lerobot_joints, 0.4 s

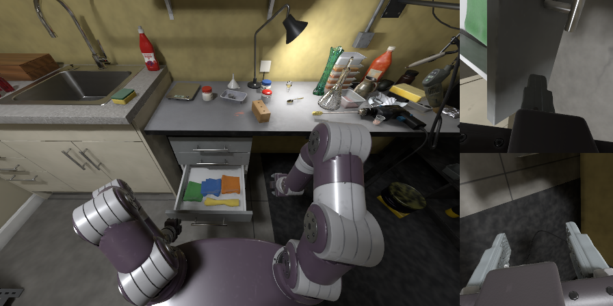R joints 9 14 36 125 -10 -27 -88, 417 -227 616, 53 0 -85, 85 0 53, 71. L joints 44 50 66 97 -29 -66 -114, 298 280 425, 63 0 -77, -77 0 -63, 0. Torso joints 419. Base. Head 0 48. Camera 20 0 1294, 67 0 -74, 0 -100 0
{"right_j1.pos": 9.0, "right_j2.pos": 14.1, "right_j3.pos": 35.8, "right_j4.pos": 124.9, "right_j5.pos": -10.1, "right_j6.pos": -26.6, "right_j7.pos": -88.4, "right_grip.pos": 76, "left_j1.pos": 43.8, "left_j2.pos": 49.7, "left_j3.pos": 66.2, "left_j4.pos": 96.5, "left_j5.pos": -29.0, "left_j6.pos": -65.9, "left_j7.pos": -114.1, "left_grip.pos": 0, "t1.pos": 419.5, "forward.pos": 0.0, "left.pos": 0.0, "turn_left.pos": 0.0, "pan.pos": -0.1, "tilt.pos": 48.0}

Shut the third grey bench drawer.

{"right_j1.pos": 9.0, "right_j2.pos": 14.1, "right_j3.pos": 35.8, "right_j4.pos": 124.9, "right_j5.pos": -10.1, "right_j6.pos": -26.6, "right_j7.pos": -88.4, "right_grip.pos": 76, "left_j1.pos": 40.4, "left_j2.pos": 49.5, "left_j3.pos": 65.7, "left_j4.pos": 96.2, "left_j5.pos": -26.3, "left_j6.pos": -66.0, "left_j7.pos": -112.1, "left_grip.pos": 0, "t1.pos": 419.5, "forward.pos": 0.0, "left.pos": 0.0, "turn_left.pos": 0.0, "pan.pos": -0.2, "tilt.pos": 48.0}
